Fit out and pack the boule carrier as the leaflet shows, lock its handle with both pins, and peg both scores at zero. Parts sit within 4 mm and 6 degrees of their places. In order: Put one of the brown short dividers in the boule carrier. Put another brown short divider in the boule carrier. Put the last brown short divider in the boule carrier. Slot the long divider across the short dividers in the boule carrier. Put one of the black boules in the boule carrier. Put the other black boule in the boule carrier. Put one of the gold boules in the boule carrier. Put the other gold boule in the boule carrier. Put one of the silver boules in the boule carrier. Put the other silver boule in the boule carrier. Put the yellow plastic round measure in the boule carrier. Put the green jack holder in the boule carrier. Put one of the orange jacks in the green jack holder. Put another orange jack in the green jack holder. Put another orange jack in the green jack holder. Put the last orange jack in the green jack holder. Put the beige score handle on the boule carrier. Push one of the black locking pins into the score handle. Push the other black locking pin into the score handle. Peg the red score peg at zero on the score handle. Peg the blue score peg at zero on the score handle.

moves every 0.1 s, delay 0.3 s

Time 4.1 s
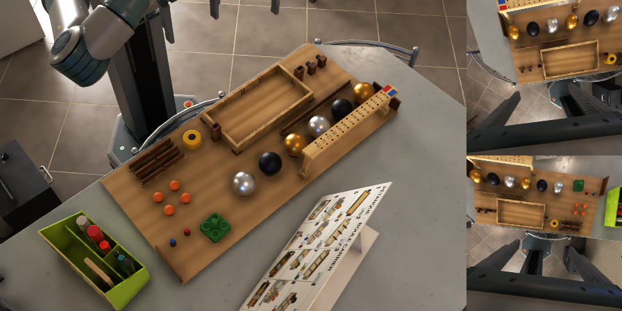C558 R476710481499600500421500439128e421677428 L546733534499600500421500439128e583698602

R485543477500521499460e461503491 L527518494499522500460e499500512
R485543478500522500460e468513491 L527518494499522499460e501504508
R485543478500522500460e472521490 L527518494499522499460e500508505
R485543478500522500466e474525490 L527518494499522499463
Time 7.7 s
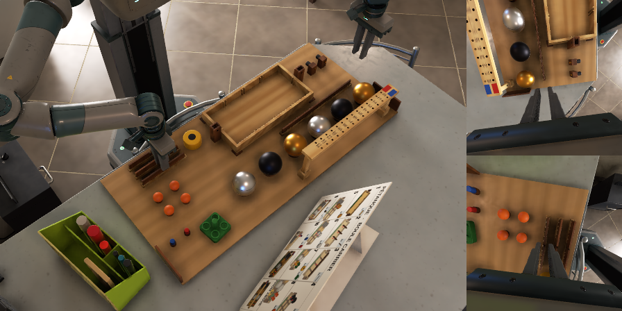C558 R449801435500600500436500577020e366717420 L602774522500600500435500576020e583713605

hold
R499506500
R498513500
R498519500
R499519501
R499513501
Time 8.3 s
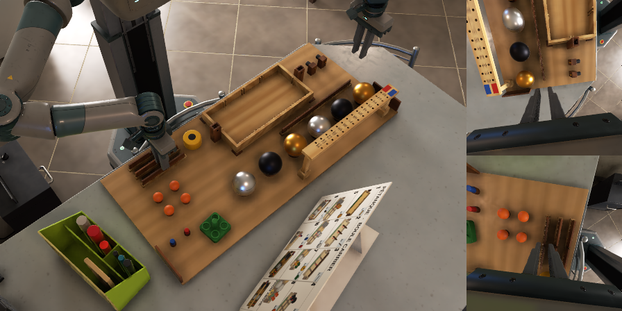C558 R449801436500600500436500577020e366717420 L602774522500600500435500576020e583713605

hold
hold
R499499501499500500480
hold
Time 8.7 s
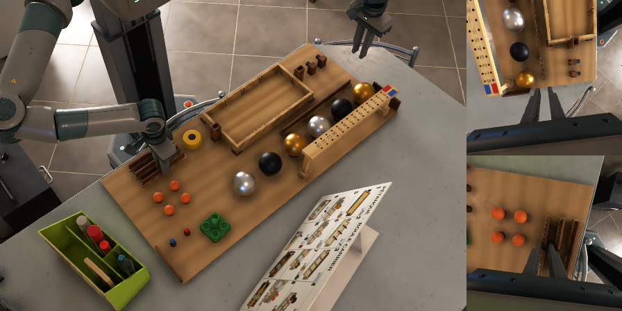C558 R449808435500600500436500577020e367721420 L602774522500600500435500576020e583713605

hold
hold
hold
hold
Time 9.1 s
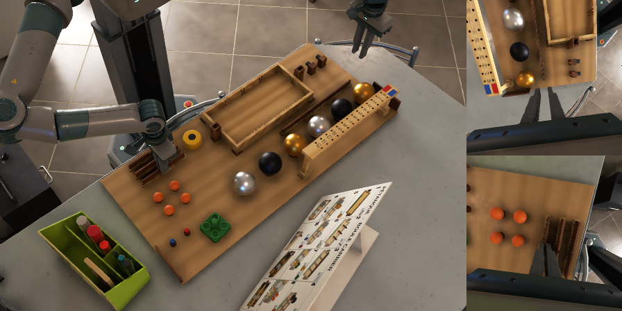C558 R449808436500600499436500577004e367721420 L602774522500600500435500576020e583713605

R499492500
R500483501
R503468503
R507457508499499500500e509478496
R516454514499496500500 Le500498498
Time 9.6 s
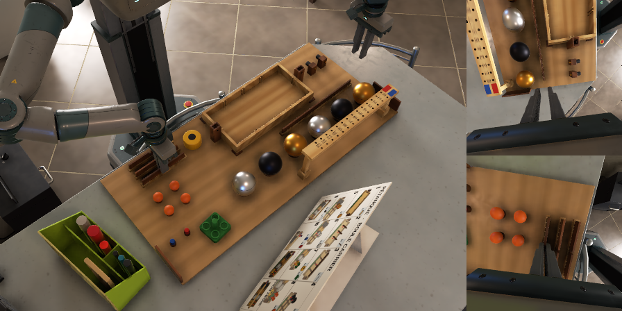C558 R449807435500600499436501577004e367720420 L602774522500600500435500576020e583713605

R523460520499492501500
R529471524500486501500
R531480526500482501500
R533488528499479500500
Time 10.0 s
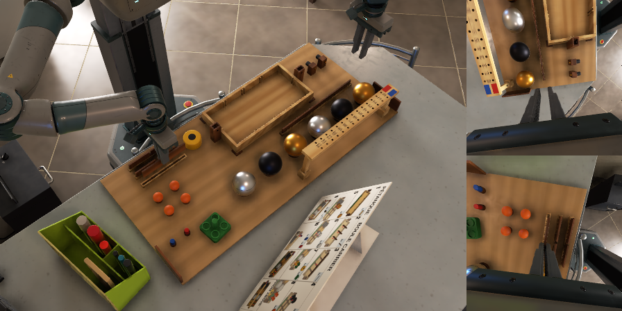C558 R452793438501600498434502575004e372712419 L601774522500600500435500576020e583713605

R536493530499478500500
R539497533499477500500
R542499535499477500500
R544500536499477499500e560499508
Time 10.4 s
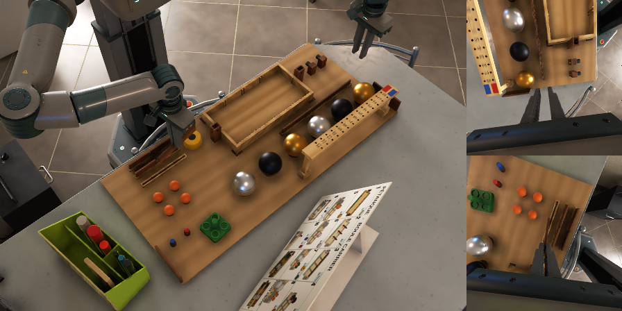C558 R462787446500600498421501561004e383710418 L602774522500600500435500576020e583712605

R545501537499477499500e560501511
R545501537499477499500e558500513
R544501537499477500500
R544501537499477500500
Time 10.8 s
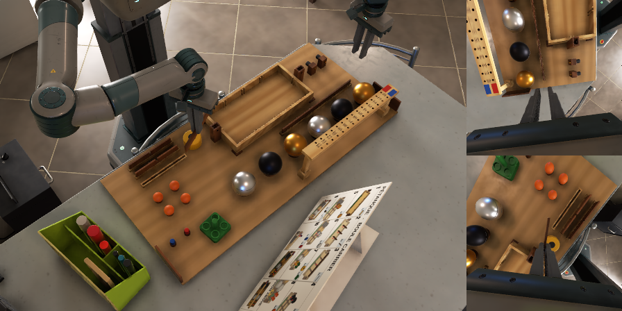C558 R479786460500600496406502534004e408710420 L602774522500600500435500576020e583712605

R544500537499477499500
R544501537499477499500
R544501537499477499500
R544501537499478499500
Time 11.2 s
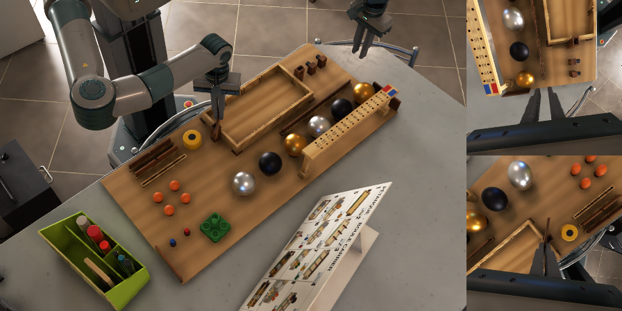C558 R495787473501600495400501506004e429711427 L602774522500600500435500576020e583713605

R544501536499478499500
R544501536499477499500
R544501536499477499500
R543501537498477499500
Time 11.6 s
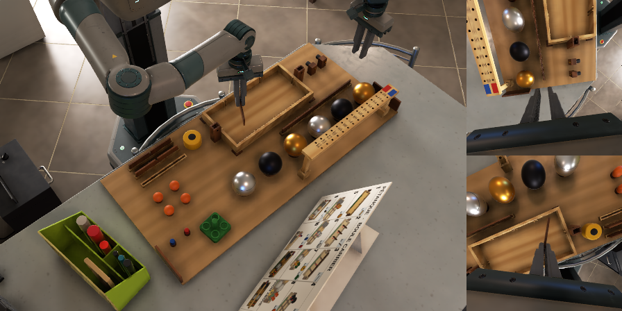C558 R511788486503600495402501478004e446711437 L602774522500600500435500576020e583713605

R542502535498478499500
R537505532499479499500
R531509526499482499500
R521513518
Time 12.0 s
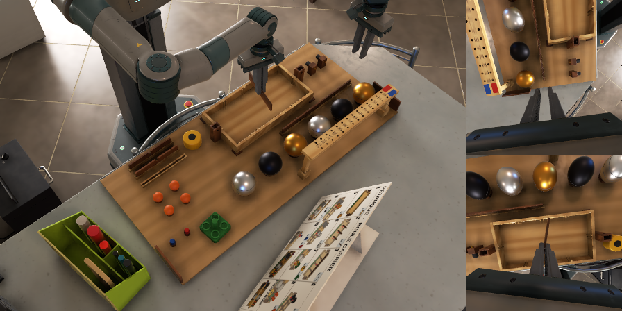C558 R525788497504600494411501455004e458712446 L602774522500600500435500576020e583712605

R512515510500495499500
R504512504
R500507502
R499503501
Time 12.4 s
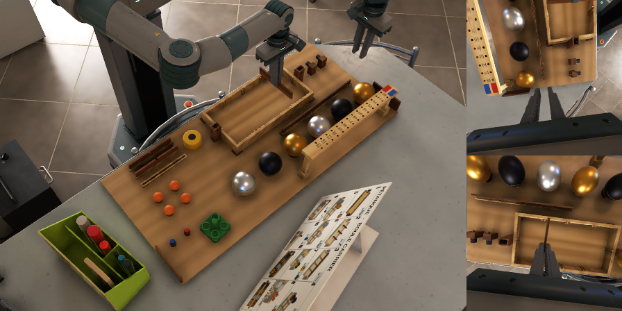C558 R538792507505600494423500436004e469714458 L602774522500600500435500576020e583712605

R498501500
hold
R498500500
hold
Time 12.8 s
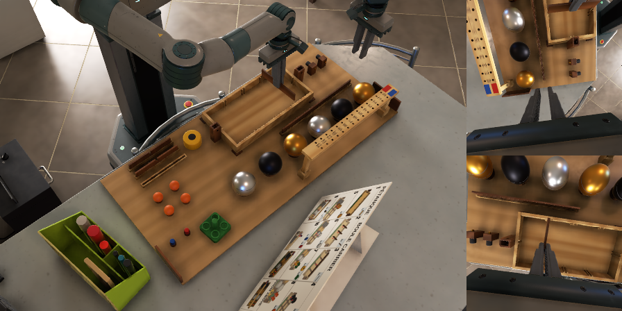C558 R539795508506600494424501435004e469716459 L602774522500600500435500576020e583712605

hold
hold
hold
hold
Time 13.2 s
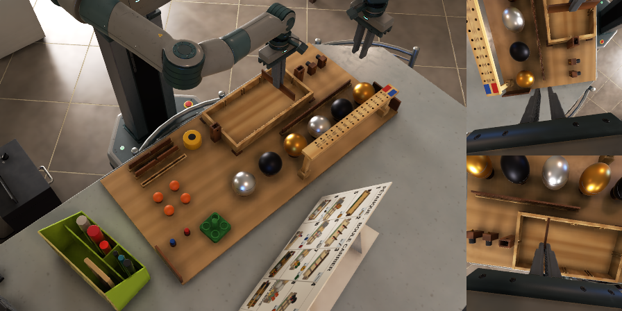C558 R539796508506600494424501435004e469716458 L602774522500600500435500576020e583712605

R498498500
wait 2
R498500500
R498502500
R498504500
R498504500499500500500
R498504501
R498504502
